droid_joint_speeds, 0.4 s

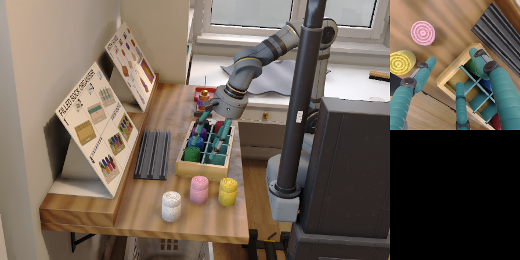R joints -29 -85 -3 123 -28 51 115, 115 391 144, 4 32 -95, 9 94 33, 71. Torso joints 684. Base. Camera -1170 422 839, 90 1 -45, 4 -100 6

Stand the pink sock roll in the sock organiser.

[-0.29, -0.13, 0.23, -0.11, 0.02, -0.14, 0.09, 0.44, 0.000, 0.000, 0.000, 0.000]
